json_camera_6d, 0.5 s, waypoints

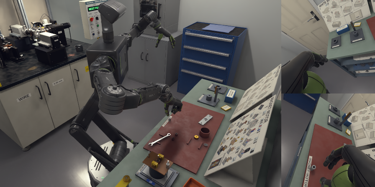R 168 107 1107, -2 83 56, 80 -32 50, 26, tips 15 27 124, 23 67 125, 6 67 125, -10 40 66, -21 39 59. L 172 -338 1413, 1 85 53, -99 -7 13, 96, tips 15 12 123, 21 -106 124, 4 -106 125, -13 -107 122, -28 -104 102. Base. Camera 775, -1 -85 -53
{"right": {"position": [0.168, 0.107, 1.107], "rotation": [-0.594, -0.459, 0.661, 0.804, -0.318, 0.502], "gripper": 0.026, "thumb": [0.015, 0.027, 0.124], "index": [0.023, 0.067, 0.125], "middle": [0.006, 0.067, 0.125], "ring": [-0.010, 0.040, 0.066], "little": [-0.021, 0.039, 0.059]}, "left": {"position": [0.172, -0.338, 1.413], "rotation": [-0.149, 0.528, -0.836, -0.989, -0.071, 0.131], "gripper": 0.096, "thumb": [0.015, 0.012, 0.123], "index": [0.021, -0.106, 0.124], "middle": [0.004, -0.106, 0.125], "ring": [-0.013, -0.107, 0.122], "little": [-0.028, -0.104, 0.102]}, "base": [0.000, 0.000, 0.000]}

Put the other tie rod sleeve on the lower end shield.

{"right": {"position": [0.173, 0.124, 1.151], "rotation": [-0.640, -0.436, 0.632, 0.768, -0.342, 0.542], "gripper": 0.026, "thumb": [0.015, 0.027, 0.124], "index": [0.023, 0.067, 0.125], "middle": [0.006, 0.067, 0.125], "ring": [-0.010, 0.040, 0.065], "little": [-0.021, 0.039, 0.060]}, "left": {"position": [0.172, -0.338, 1.413], "rotation": [-0.149, 0.529, -0.836, -0.989, -0.071, 0.131], "gripper": 0.096, "thumb": [0.015, 0.012, 0.123], "index": [0.021, -0.106, 0.124], "middle": [0.004, -0.106, 0.125], "ring": [-0.013, -0.107, 0.122], "little": [-0.028, -0.104, 0.102]}, "base": [0.000, 0.000, 0.000]}
